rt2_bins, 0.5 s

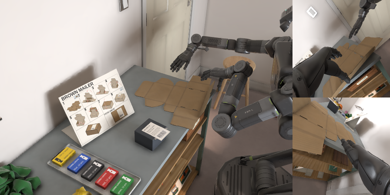R 585 -365 788, 10 19 -98, 46 86 21, 30, tips 55 104 75, 27 143 97, 5 153 102, -18 145 98, -39 119 90. L 386 -66 915, 28 -10 -95, -85 44 -30, 84, tips 15 3 124, 21 -93 126, 4 -99 126, -13 -100 122, -28 -96 107. Base. Camera 388 1369 1831, 20 -78 -59, -97 -25 0

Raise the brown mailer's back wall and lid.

0 134 131 110 126 130 129 175 128 128 128 128 128 128 128 128 128 128 128 128 128 128 128 128 119 83 127 108 152 117 128 122 128 128 143 128 128 143 128 128 143 128 128 145 129 128 128 128
